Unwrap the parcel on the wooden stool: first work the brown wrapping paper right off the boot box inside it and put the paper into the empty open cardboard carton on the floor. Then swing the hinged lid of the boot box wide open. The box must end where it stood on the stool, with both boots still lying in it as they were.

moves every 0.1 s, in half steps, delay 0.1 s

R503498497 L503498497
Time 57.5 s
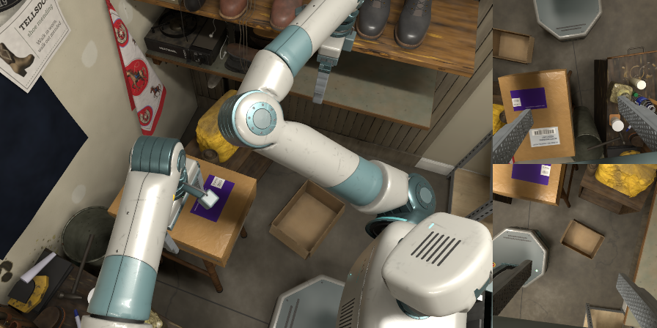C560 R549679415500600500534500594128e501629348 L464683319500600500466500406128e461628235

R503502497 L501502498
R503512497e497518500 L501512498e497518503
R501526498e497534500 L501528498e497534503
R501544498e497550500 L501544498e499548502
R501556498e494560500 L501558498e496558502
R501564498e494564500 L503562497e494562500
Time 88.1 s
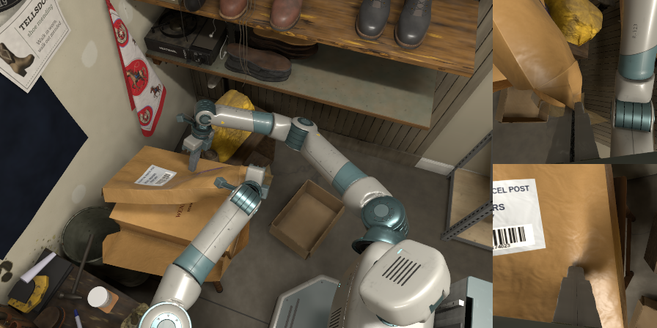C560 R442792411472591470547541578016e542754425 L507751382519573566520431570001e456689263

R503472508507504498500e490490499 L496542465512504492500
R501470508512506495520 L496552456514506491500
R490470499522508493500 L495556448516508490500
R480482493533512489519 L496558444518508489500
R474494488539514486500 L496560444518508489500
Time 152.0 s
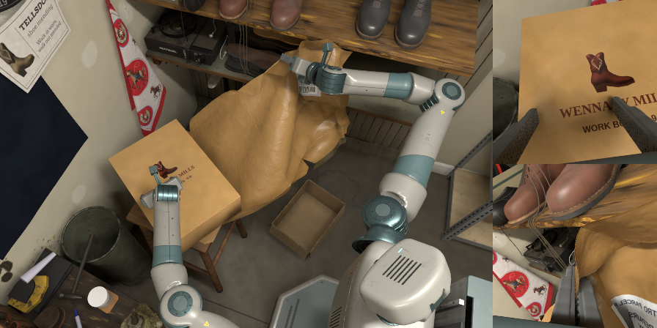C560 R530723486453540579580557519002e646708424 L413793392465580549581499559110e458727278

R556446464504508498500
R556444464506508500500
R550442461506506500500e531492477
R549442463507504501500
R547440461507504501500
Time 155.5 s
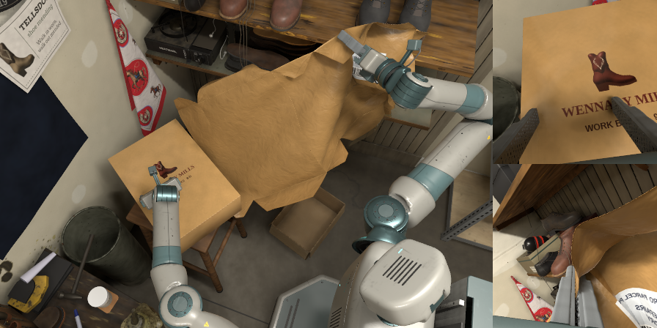C560 R565665448453510588569566529002e669699402 L412793392465580548581500559110e458727278

R529416446517496515500
R529418448519496514500
R523432456516498512500
R518446465513498509500
R511464478
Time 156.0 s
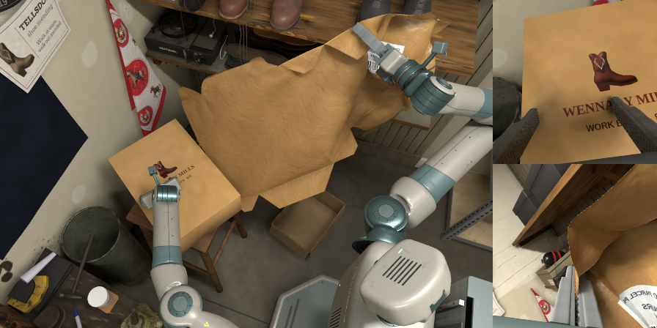C560 R569652440451499587564568537002e671698398 L411793391465580548581500559109e458727278

hold
R501494496
hold
hold
hold
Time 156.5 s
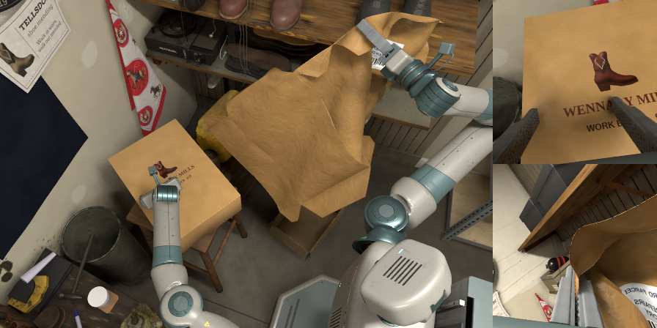C560 R570650438451497587563568538002e672698398 L411793391464580548580500559109e458727278

hold
hold
R498498496
hold
hold
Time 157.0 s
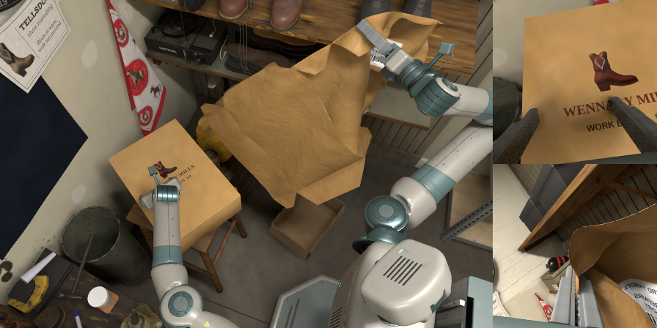C560 R570650438451497587563568538002e671698398 L411793391464580548580500559109e458727278

hold
hold
hold
hold
hold
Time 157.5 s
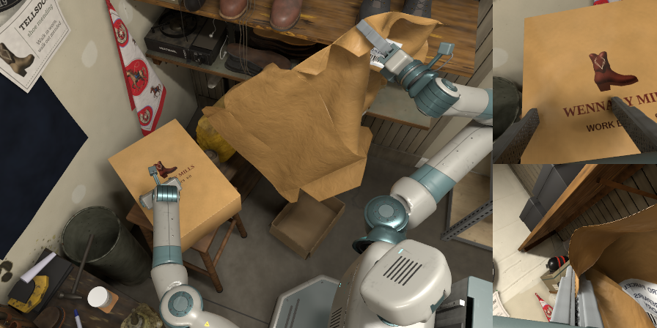C560 R570650438451497587563568538002e671698398 L411793391464580548580500559109e458727278

hold
hold
hold
hold
hold
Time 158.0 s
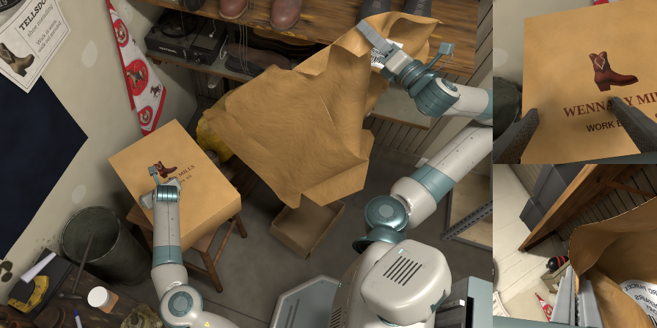C560 R570650438451497587563568538002e671698398 L411793391464580548580500559109e458727278

hold
hold
hold
hold
hold
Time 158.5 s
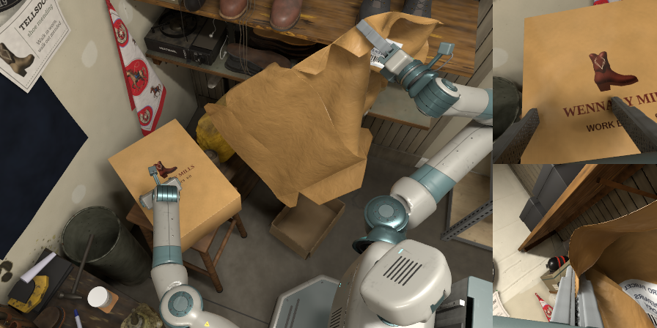C560 R570650438451497587563568538002e671698398 L411793391464580548580500559109e458727278

hold
hold
hold
hold
hold
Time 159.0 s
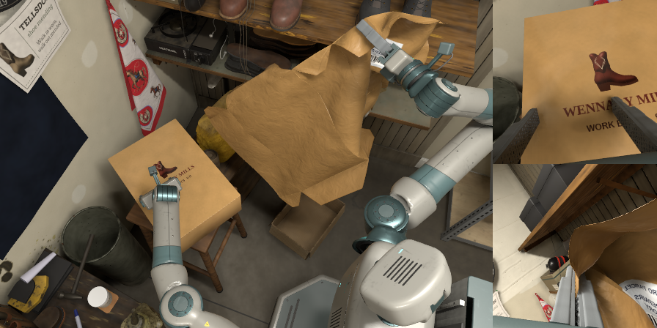C560 R570650438451497587563568538002e671698398 L411793391464580548580500559109e458727278

hold
hold
hold
hold
hold
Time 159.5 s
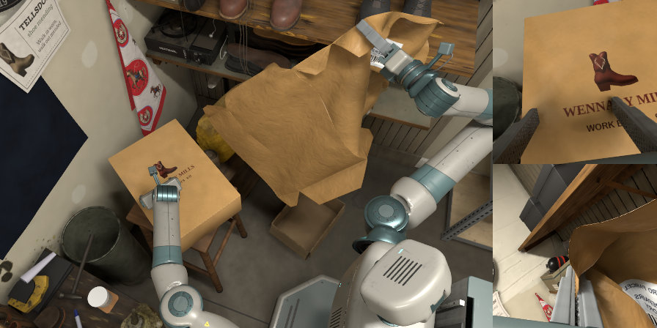C560 R570650438451497587563568538002e671698398 L411793391464580548580500559109e458727278

hold
hold
hold
L504504493
L505498491496502502505
L509486487
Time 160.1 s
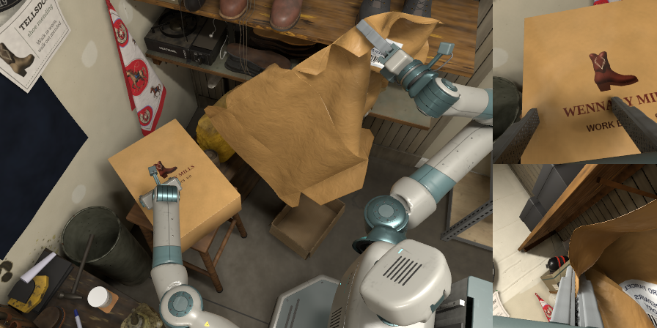C560 R569650438451497587563568538002e671698398 L411793391464580548580500559114e458727277

L517470483496502502506
R508498497 L520448477e489454479
R514498496 L522434474499500502505
R522500496 L528428468500502500500
R531500495 L533424465502504501500
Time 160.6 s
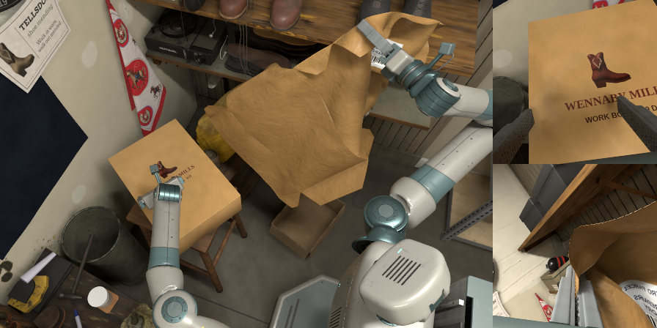C560 R571650438450497587563568538002e672699397 L415784387464581547581502559125e455718272

R537500495 L541418462503508500500
R539500495 L552412455504512501500
R541500496 L563406452507518501500
R541502496 L573402447510522501500e476440415
R541502496 L579402444510524501500
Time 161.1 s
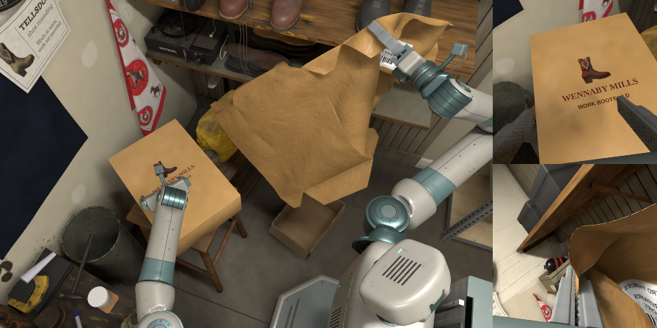C560 R579651438450497587563568538002e676706394 L426767379467578553586501551125e449707258

R541500496 L581398444510526501500
R542500497 L584398443510526501500
R541502496 L584398443510526501500
R541502496 L585400442511526502500
R541502496 L587400440511526502500
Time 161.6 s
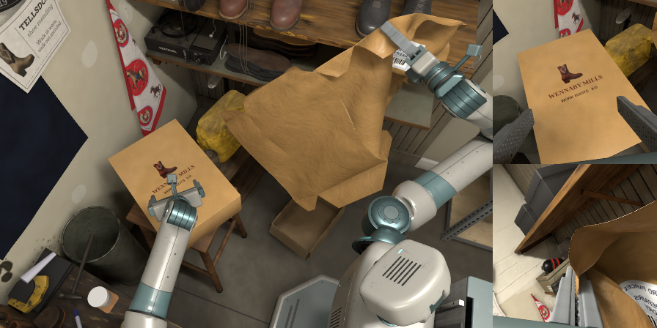C560 R587652438450497587563568538002e680713390 L442746367476573564593499536125e447696240

R541500496 L587404438511526502500
R541500496 L588406436510526501500e503460423
R542500494 L591410433510526501500e505464422
R542502494 L592412432510526501500e506468423
R544502496 L595416429510526501500e508474424
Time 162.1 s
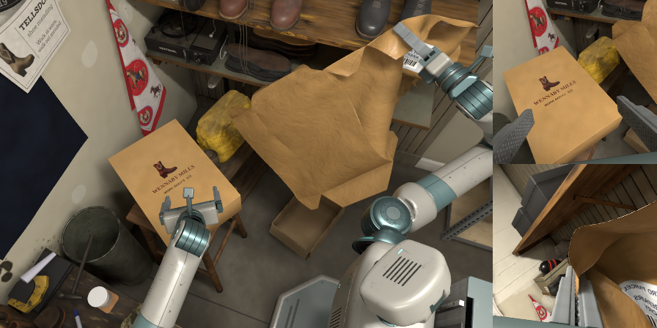C560 R596653438450497587563568538002e683719386 L462726353489567573599499517125e447688224

R541502496 L593418427510526501500e509476426
R540500497 L594418426510526501500e511478427
R538500496 L594418426511526502500e514480430
R530500497e497524503 L593418427511526502500e516482434
R524500497e492520515 L592422429510524501500e514484438
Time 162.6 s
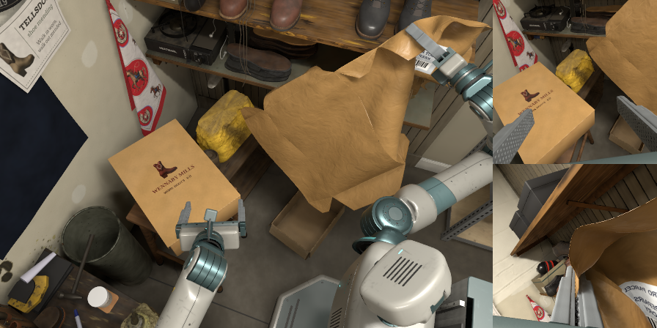C560 R603653438450497587563568538002e684724384 L479711340499562578600500501125e450683208

Re491514516 L582430437510522501500e514486448
L569440446508518499500e511490457
L550456461506514500500e508494470
L535468472503510500500
hold
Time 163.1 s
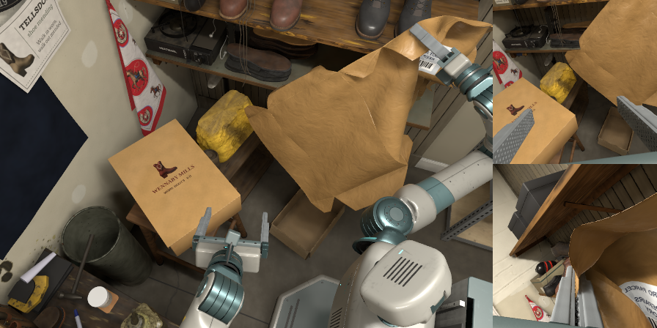C560 R604653438451497587563568538002e683726386 L493699329509558581599501489125e452681200

hold
hold
R501496496502500501500 L501498496
hold
hold
hold
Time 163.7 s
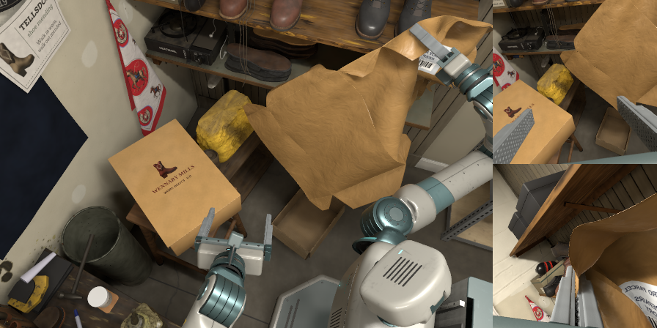C560 R604653438451497587563568538002e683726386 L493699329510558581599501488125e453680200

hold
R505498494
hold
hold
hold
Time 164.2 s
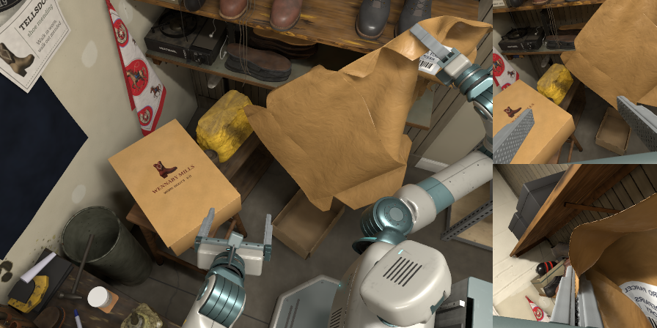C560 R604653438451496587563568538002e683726385 L493699329510558581599500488125e453680200

L500498497
hold
hold
L503500497
R501504496e499504502 L503506497e498508499
R501514496e499514502 L503516497e498518499
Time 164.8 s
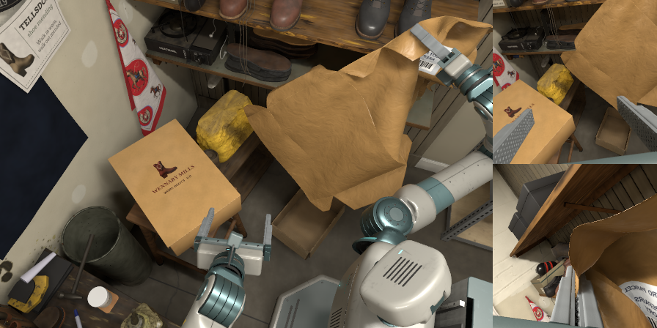C560 R604653438451497587563568538002e683726385 L493699329510558581599500488125e453681200

R503524497e499526502 L500526497e498530499
R503534497e500536500 L500536497e500540500
R503544497e500546500 L503544497e501548498
R501554496e500556500 L503554497e501556498
R501562496e500564500 L503562497e498562499
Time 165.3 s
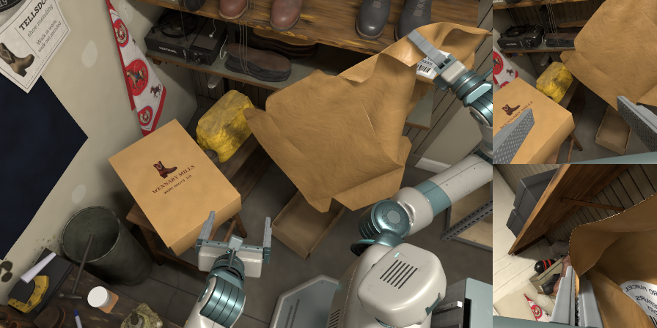C560 R604662438451497587563568538002e683734385 L493707329510558581599500488125e453689200

R501570496e500572500 L503570497e496568499
R503566497e500568500 L501566496e497566497
R503562497e500564500 L501564496e498564499
R503556497e500558500 L501558496e500560497
R501556496e500556500 L503556497e500560500
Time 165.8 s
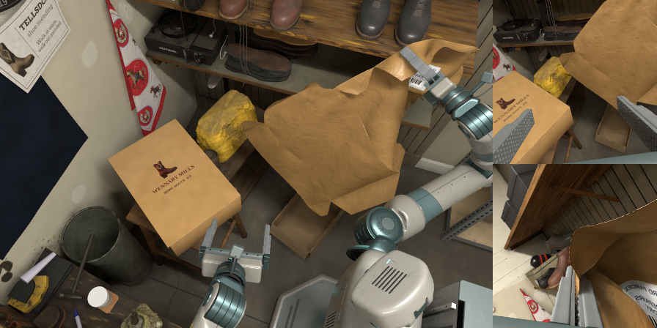C560 R604674438451496587563568538002e683748385 L493720329510558581599500488125e452702200

R501558496e499560502 L501558498e500560500
R501560496e499562502 L501560498e500560500
R503560497e499562502 L501560498e498562499
R503558497e500560500 L503558497e498562499
R503558497e500560500 L503558497e498562499
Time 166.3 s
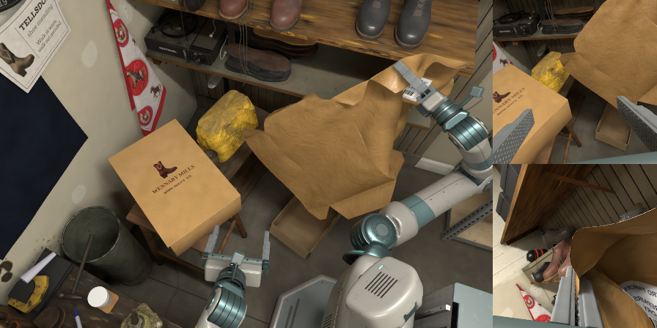C560 R604688438451497587563568538002e683761385 L493734329510558581599500488125e452715200

R501554496e500556500 L501556496e500560497
R501554496e500556500 L500556497e501558498
R500558497e500560500 L500558497e500560497
R503560497e500560500 L503558497e498560499
R503558497e500560500 L503558497e498560499
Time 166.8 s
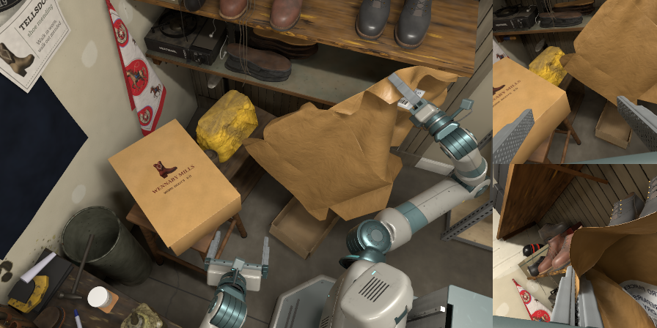C560 R604699438451497587563568538002e683773385 L493745329510558581599500488125e452727200

R503554497e499556502 L503556497e498558499
R501552496e499554502 L501554498e498556499
R501552496e499552502 L501552498e500556500
R500552497e500554500 L501552498e500556500
R503554497e500556500 L503554497e501558498
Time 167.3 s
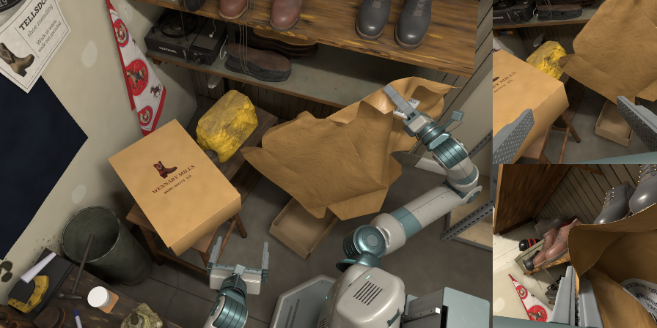C560 R604711437451497587563568538002e683785385 L493757329510558581599500488125e452739200

R503556497e500558500 L501556496e500560497
R503558497e500560500 L501558496e500562497
R501556498e499556502 L500556497e498560499
R500548497e499550502 L501550498e501554498
R501538496e499540502 L501540498e503548500
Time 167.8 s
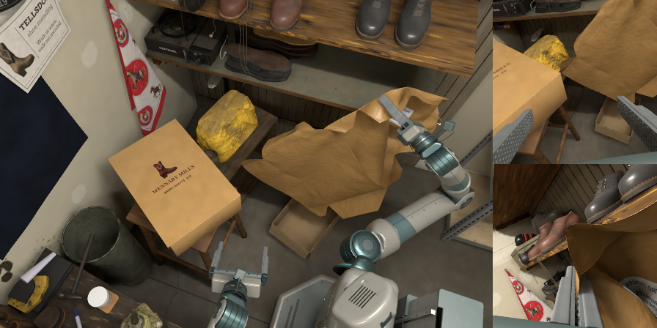C560 R604723438451497587563568538002e683797385 L493769329510558581599500488125e452751200

R503528497 L501530498e502536501
R503518497 L501518498e500524500
Le498512499
hold
hold
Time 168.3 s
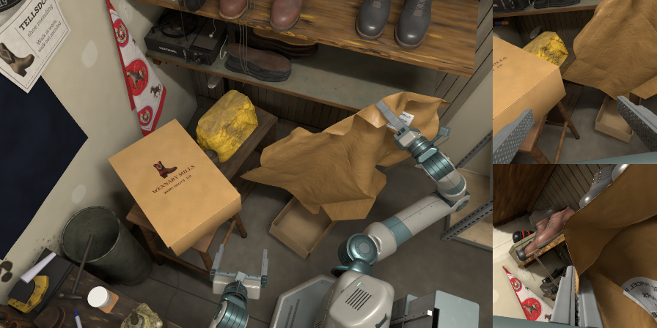C560 R604728438451497587563568538002e683801386 L493774329510558581599501488125e453756200

hold
hold
hold
hold
hold
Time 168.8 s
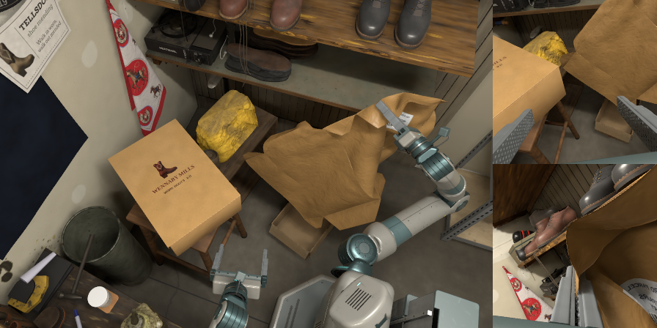C560 R604728438451497587563568538002e683801386 L493774329510558581599500488125e453756200

hold
hold
hold
hold
hold
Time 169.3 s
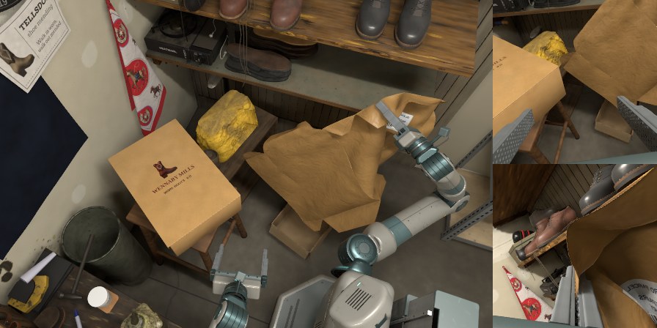C560 R604728438451497587563568538002e683801386 L493774329510558581599500488125e453756200

hold
hold
hold
hold
hold
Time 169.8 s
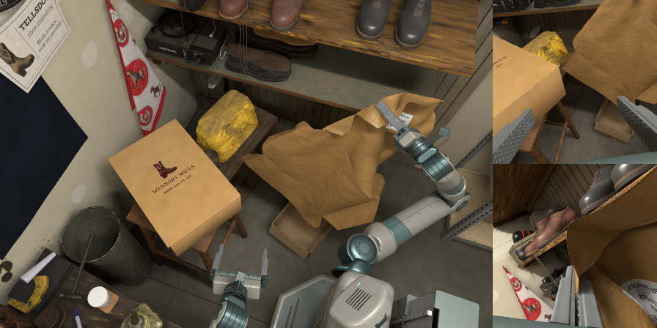C560 R604728438451497587563568538002e683801386 L493774329510558581599500488125e453756200

hold
hold
hold
R500506500 L501498496502500501471
R499516502500500500500 L501498496502500501460
R496534505497500500500 L501498496500500500460
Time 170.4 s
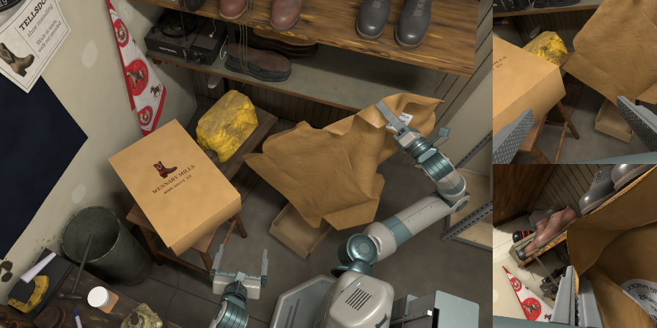C560 R604729438451496587563568538002e683802386 L493774329509558581599501488085e453756200

R495552509496500499500 L501500498500500500460
R494568513496500499500 L501500498500500500460
R493580517494500498500 L501500498500500500460
R493586517494500498500e477576514 L501498498500500500465
R493588517494500498500e470582519
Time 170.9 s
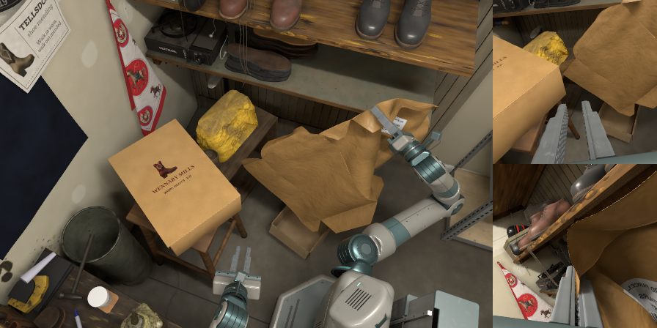C560 R603741441451499587563568537002e682814385 L493774329510558581599501488000e452756200

R490586518493500496500e477580511
R490588518491500495500e484572497
R493588517491502495500e475570502
R494590519488502495500e473572503
R494588522488500495500e477562493
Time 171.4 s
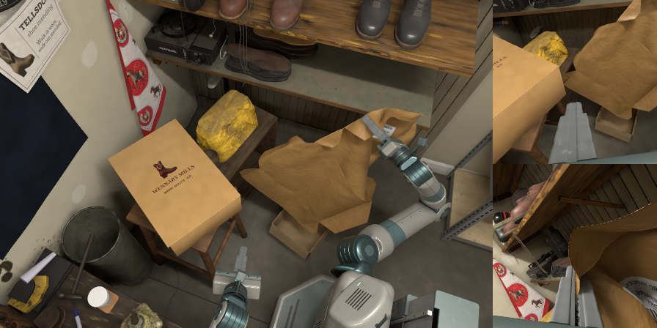C560 R601760445451505587565568533002e677831387 L493774329510558581599501488000e452756200

R494590522487500494500e476564495
R496588520485500492500e472562499
R497588524484502491500e477556496
R500588527481502491500e488540487
R502588531480502490500e500526479
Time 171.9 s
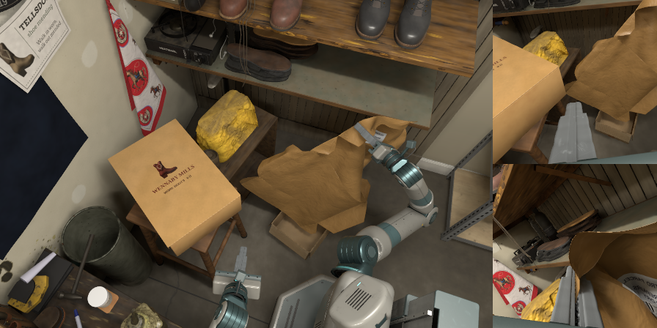C560 R600779450452516586569568526002e672843385 L493774329510558581599501488000e452756200

R506586532478502489500e506518478
R507586535478500489500e504510480
R508586534475500489500e506506484
R509584535477502490500e505504486
R508584534478502489500e506504487
